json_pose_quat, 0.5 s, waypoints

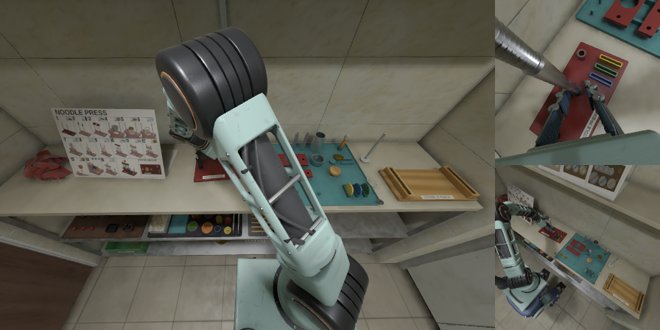R 511 243 69, 38 -34 -86, -65 -76 1, 34. Base. Camera -2 136 616, 65 1 -76, 2 -100 0
{"arm": {"position": [0.511, 0.243, 0.069], "rotation": [0.095, 0.905, -0.332, 0.247], "gripper": 0.034}, "base": [0.000, 0.000, 0.000]}

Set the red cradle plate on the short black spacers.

{"arm": {"position": [0.510, 0.242, 0.125], "rotation": [0.095, 0.900, -0.354, 0.234], "gripper": 0.073}}
